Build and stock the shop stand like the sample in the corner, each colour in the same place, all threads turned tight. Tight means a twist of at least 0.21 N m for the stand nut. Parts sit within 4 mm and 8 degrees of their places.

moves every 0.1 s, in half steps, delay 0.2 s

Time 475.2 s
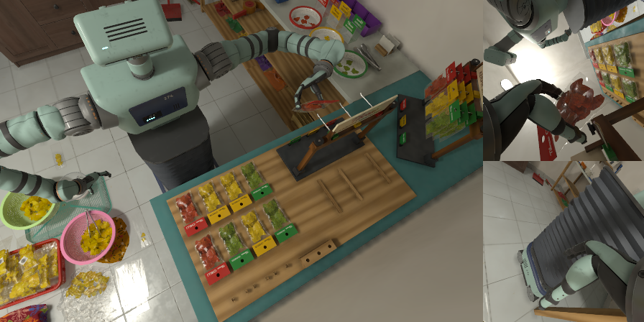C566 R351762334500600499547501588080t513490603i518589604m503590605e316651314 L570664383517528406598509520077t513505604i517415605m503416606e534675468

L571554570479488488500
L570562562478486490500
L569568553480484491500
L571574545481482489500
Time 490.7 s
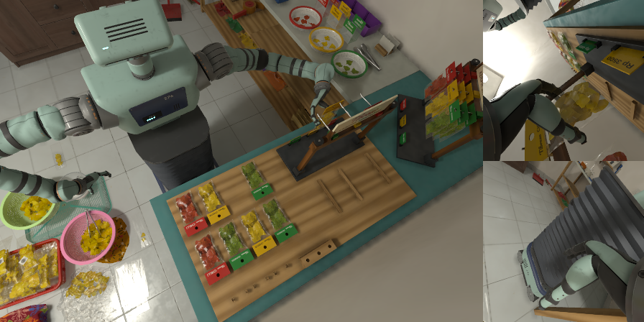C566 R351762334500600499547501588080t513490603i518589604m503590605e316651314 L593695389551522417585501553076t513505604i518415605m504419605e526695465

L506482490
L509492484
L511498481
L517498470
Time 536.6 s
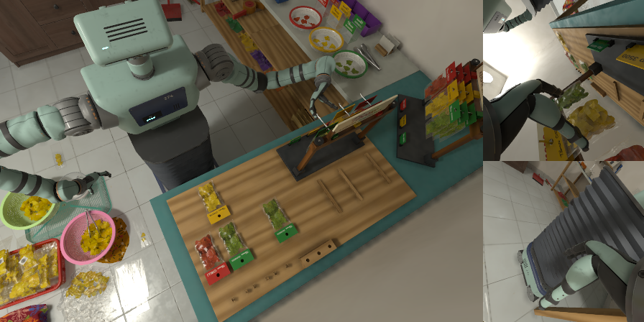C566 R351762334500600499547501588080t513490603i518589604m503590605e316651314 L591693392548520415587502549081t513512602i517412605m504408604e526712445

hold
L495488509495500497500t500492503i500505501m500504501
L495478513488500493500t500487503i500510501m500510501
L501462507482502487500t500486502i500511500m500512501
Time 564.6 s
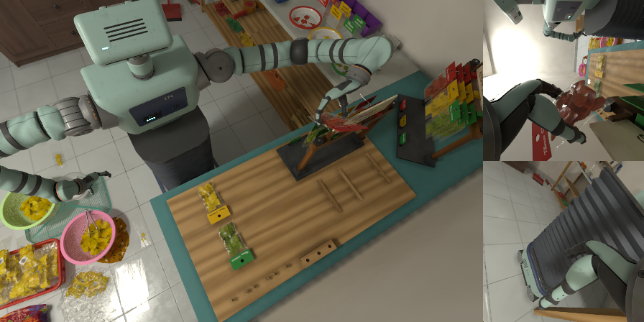C566 R351762334500600499547501588080t513490603i518589604m503590605e316651314 L575643355507573433596512524077t512505604i518414605m503416605e557652433

L560522593480498495500e484526544
L555530595478496494500
L550536595478494494500
L546544594477492492500
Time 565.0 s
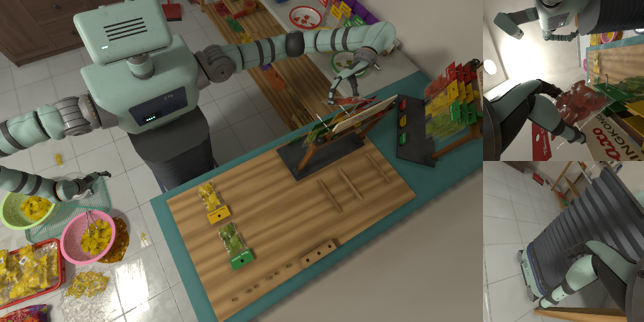C566 R351762334500600499547501588080t513490603i518589604m503590605e316651314 L587647374511560421596513523077t512505604i518414605m503416605e553658444

L542552592478492490500
L540562589476490489500
L537572581475488488500
L536582571474486485500
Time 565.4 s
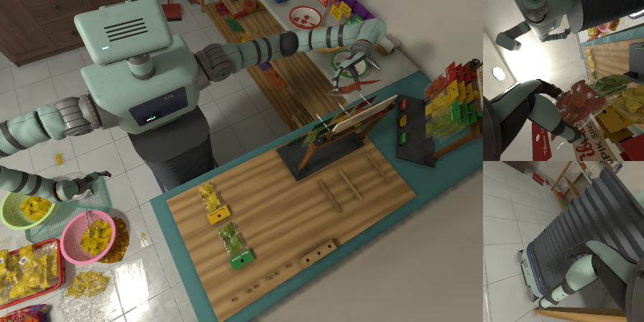C566 R351762334500600499547501588080t513490603i518589604m503590605e316651314 L597658394519544412596511526077t512505604i518414605m503416605e548666453

L534590558474484485500
L533596544475482484500
L531600527478482483500e485564489
L530602508479482484500
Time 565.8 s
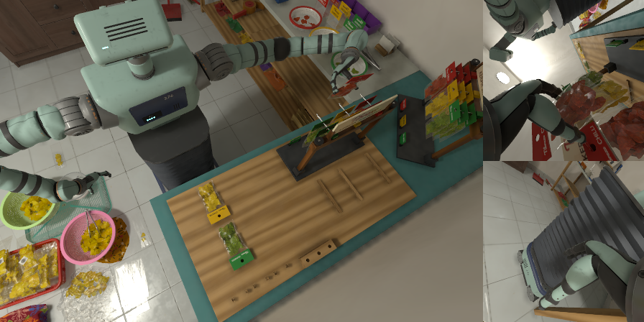C566 R351762334500600499547501588080t513490603i518589604m503590605e316651314 L605677406533522408593506535077t512505604i518414605m503416605e543678457

L531600490480482487500
L527586481485482487500t501494501
L519564479491486491500
L511538485496492495500
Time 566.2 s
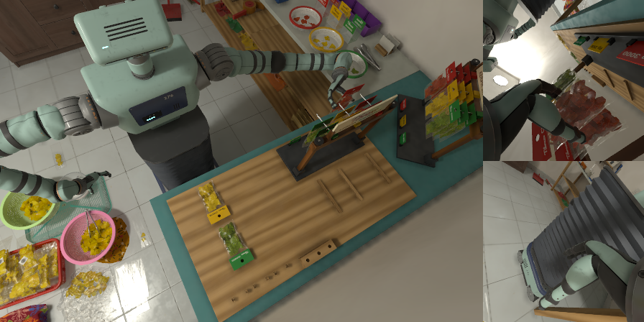C566 R351762334500600499547501588080t513490603i518589604m503590605e316651314 L613700404548503412588502548077t513505604i518414605m503416605e542690450

hold
hold
L499496502
hold
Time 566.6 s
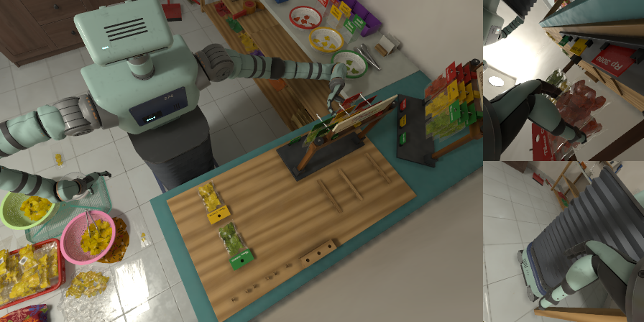C566 R351762334500600499547501588080t513490603i518589604m503590605e316651314 L614703403550501413587502550077t513505604i518414605m503416605e542692447

hold
L497496501
hold
hold
L498474499501500498500
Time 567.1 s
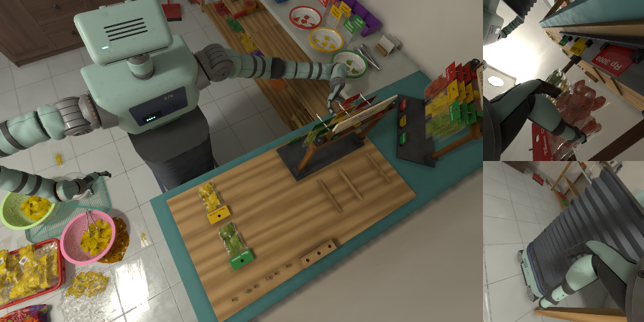C566 R351762334500600499547501588080t513490603i518589604m503590605e316651314 L614703403550501413587502550077t513505604i518414605m503416605e542692447

L498452495
L498446495501500498500t499493501m500503501
L497450496
L500462496
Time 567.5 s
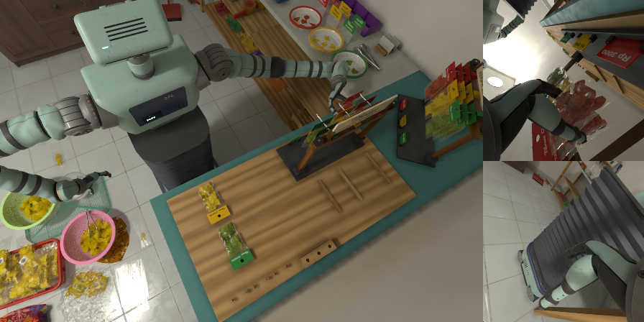C566 R351762334500600499547501588080t513490603i518589604m503590605e316651314 L615696402550502413587500550077t513505604i518414605m503416605e542691449

L504476493e508498491
L507488488
L506496485
L508502486
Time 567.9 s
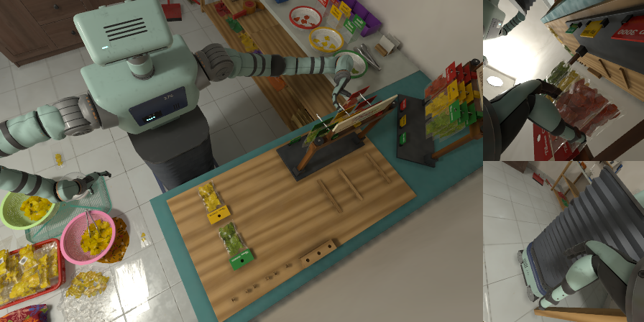C566 R351762334500600499547501588080t513490603i518589604m503590605e316651314 L615691400550502413587500550077t513505604i518414605m503416606e543691448

L506504490
hold
hold
L497498501
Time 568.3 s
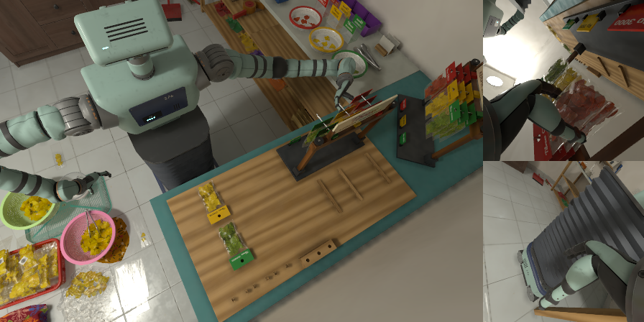C566 R351762334500600499547501588080t513490603i518589604m503590605e316651314 L617692397550502413587500550077t513505604i518414605m503416606e544690446

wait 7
L497498501
L498500503
L498500503
L497500501t500495501m500503500
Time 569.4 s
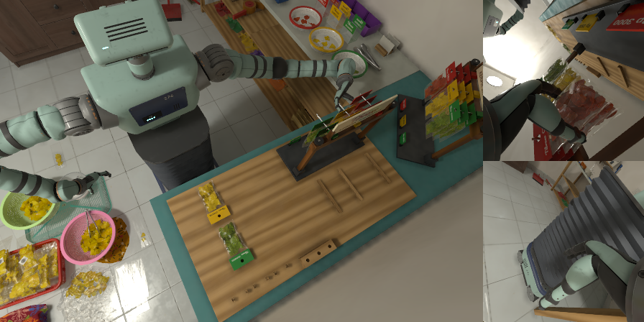C566 R351762334500600499547501588080t513490603i518589604m503590605e316651314 L617693397550502413587500550077t513505604i518414605m503416606e544690446

L497500501t500498500i500501500m500501500
Lt500501500i500499500m500499500
Lt500501500i500498500m500498500
Lt500502500i500498499m500498500
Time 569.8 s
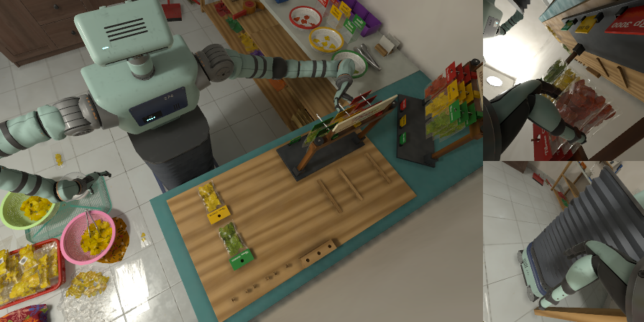C566 R351762334500600499547501588080t513490603i518589604m503590605e316651314 L617693397550502413587500550079t513506604i518413605m503416606e544690446

Lt500502500i500498499m500497500
L498496503t500506499i500494497m500494499
L494496510t501507497i500491495m500494498
L488496516t501504498i500493496
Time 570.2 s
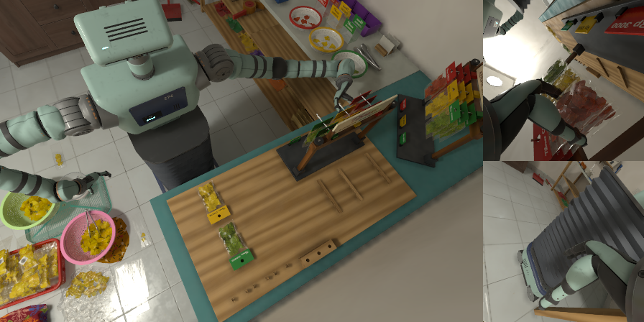C566 R351762334500600499547501588080t513490603i518589604m503590605e316651314 L617693397550502413587500550081t512509604i518413605m503413606e544690446

L485496523t500501499i500497498
L483498527t499500500
L483496527t499500500
L485496523t500501500
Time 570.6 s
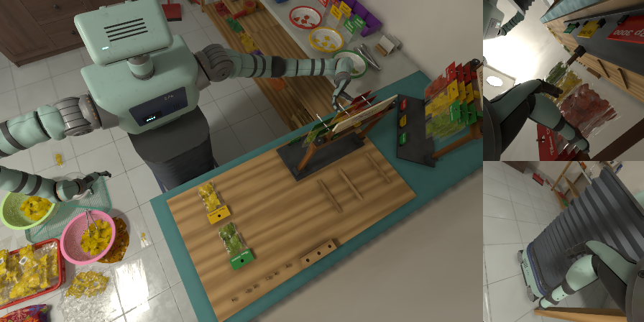C566 R351762334500600499547501588080t513490603i518589604m503590605e316651314 L615693401550502413587500550081t513514601i518410604m503408604e541691450

L491498516t501500500
hold
hold
hold
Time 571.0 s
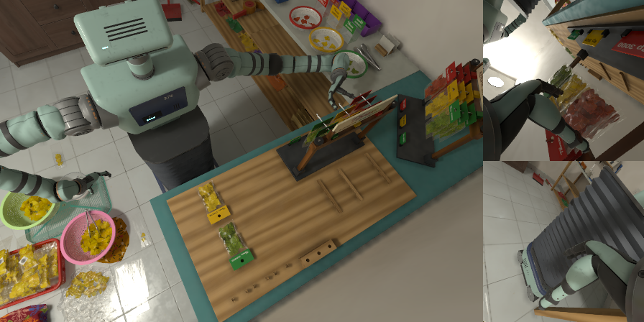C566 R351762334500600499547501588080t513490603i518589604m503590605e316651314 L612693406550502413587500550081t513514602i517411604m503408604e540692452

L497496501
L493496501503502502500
L478498499508502507500
L460498494513504510500t499499501i500498499m500501501
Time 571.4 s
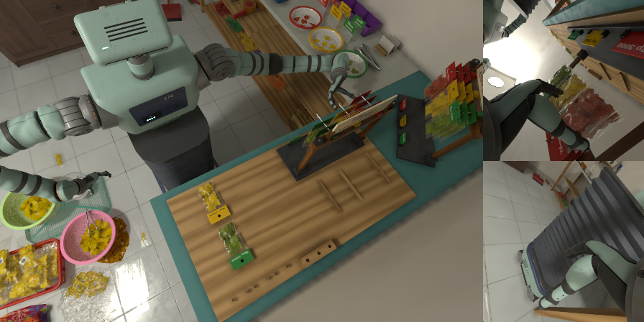C566 R351762334500600499547501588080t513490603i518589604m503590605e316651314 L612693405550502413587500550081t513514602i517411604m503408604e539691453

L445498480519508515500e469522522
L432498466526508519500e470524517
L427498459528508520500t500499500e470522517
L423498457528508520500e475514516
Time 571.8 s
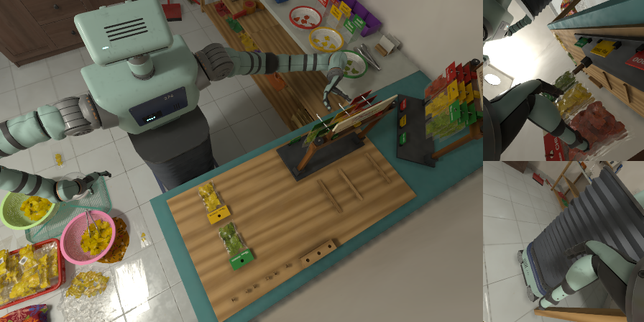C566 R351762334500600499547501588080t513490603i518589604m503590605e316651314 L603694402545518413588503547081t512513602i517412605m503408604e533696457

L419500452527508522500e480512512
L417502451527508522500e483510509
L415504452529508521500e488508505
L412504448529508521500e493506501
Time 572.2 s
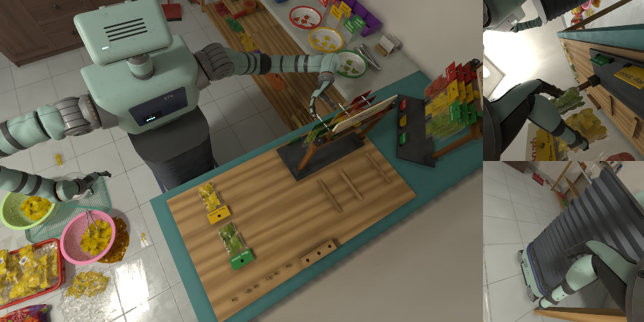C566 R351762334500600499547501588080t513490603i518589604m503590605e316651314 L586696392537543417590507544081t513512602i517412605m503409605e527700460

L410506447529506518500e497506496
L410510447529506518500e502508492
L411510446528506520500e509506484
L414512445527504517500e514506478
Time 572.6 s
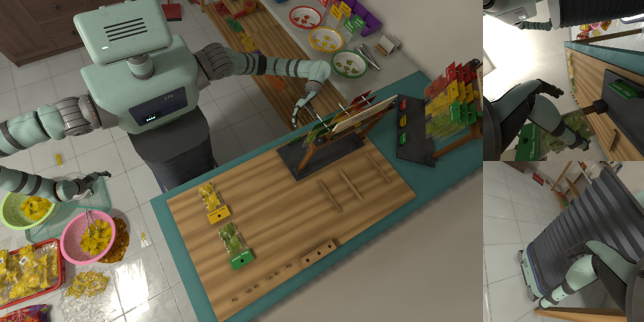C566 R351762334500600499547501588080t513490603i518589604m503590605e316651314 L563699379525567430590511542081t513513602i517412605m503409605e526701460

L414514445527504517500e518508471
L415516443527504517500e523508463
L417518440526504515500e528508454
L417520440524504514500e529510445
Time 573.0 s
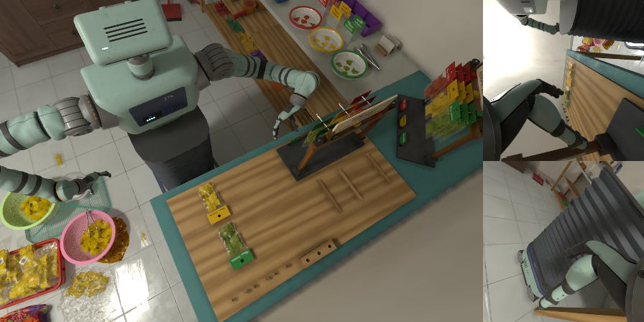C566 R351762334500600499547501588080t513490603i518589604m503590605e316651314 L547702369515581444589513543081t513513602i517412605m503409605e530703453

L418520438524502514500e530512434
L422518435525502512500e531510424
L424520432525502512500
L424520432525502512500
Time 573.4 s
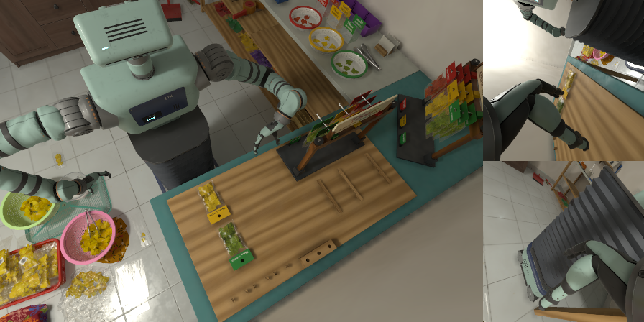C566 R351762334500600499547501588080t513490603i518589604m503590605e316651314 L528708355505592461589514544081t513513602i517412605m503409605e537705440

L425520430525502512500
L425520430525502509500
L424522432526500507500e494514391
L423522434524500507500e483514392
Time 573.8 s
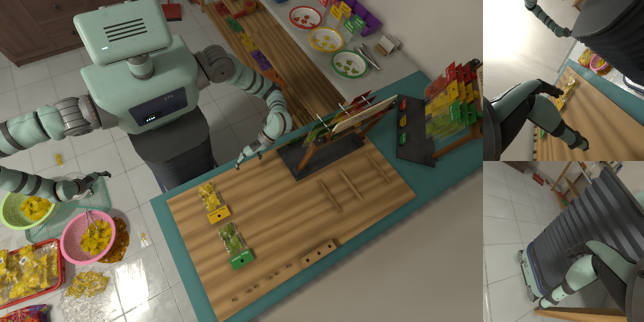C566 R351762334500600499547501588080t513490603i518589604m503590605e316651314 L512713341497598480588512545081t513513602i517412605m503409605e541707418

L422522435524500507500e476508395
L422522435525500505500e471504397
L421520437524498502500e463502399
L427520443522498501500
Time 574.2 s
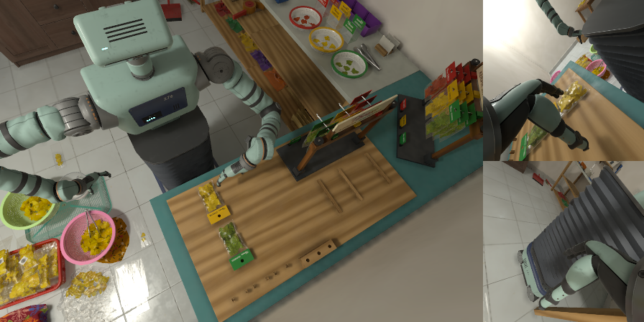C566 R351762334500600499547501588080t513490603i518589604m503590605e316651314 L494718326492600499588507547081t513513602i517412604m503409605e536709394

L442516456516498500500
L460510473509498500500
L481502489504500500500
L497500498
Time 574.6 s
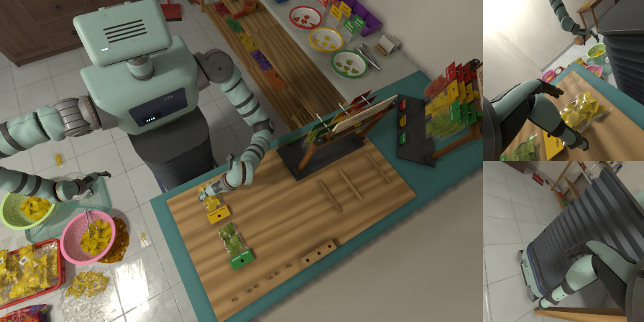C566 R351762334500600499547500588080t513490603i518589604m503590605e316651314 L480723315492599515587500549081t513513602i517412604m503409605e529709379

hold
hold
hold
hold
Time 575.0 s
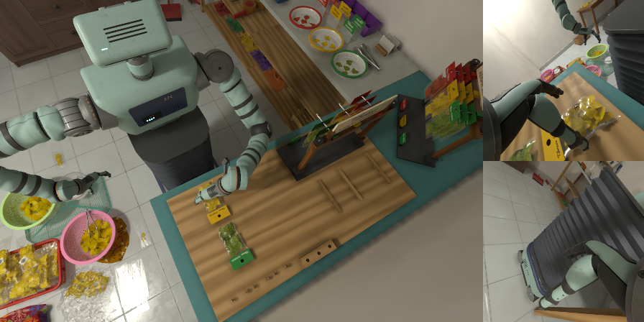C566 R351762334500600499547501588080t513490603i518589604m503590605e316651314 L478723314492598516587500549081t513513602i517411604m503409605e528709379

L503496504
hold
L503498502
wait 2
L499514502
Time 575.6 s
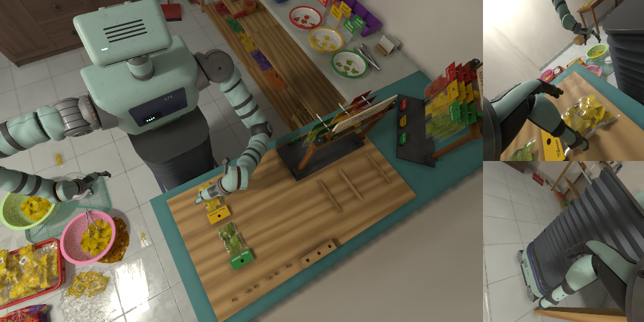C566 R351762334500600499547501588080t513490603i518589604m503590605e316651314 L479723314492598516587500549081t513513602i517411604m503409605e529708379

L500532500
L502538501
L501538503t500498501i500501500m500503500
L501532503i500503501m500502500
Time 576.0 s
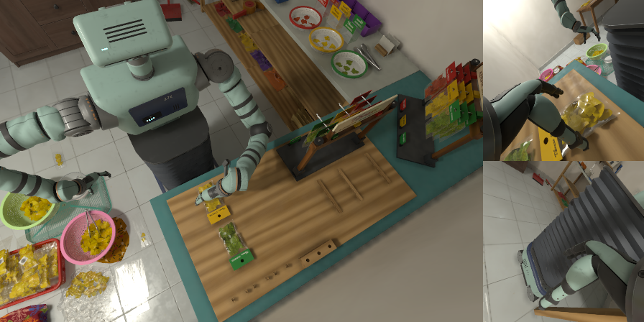C566 R351762334500600499547501588080t513490603i518589604m503590605e316651314 L479729314492598516587500549081t513513602i517411604m503409605e527711380

L501524503t500495502i500504502m500503501
L501512503t500496501i500504500m500504500
Lt500497501i500499499m500506500
Lt500502499i500498499m500505500
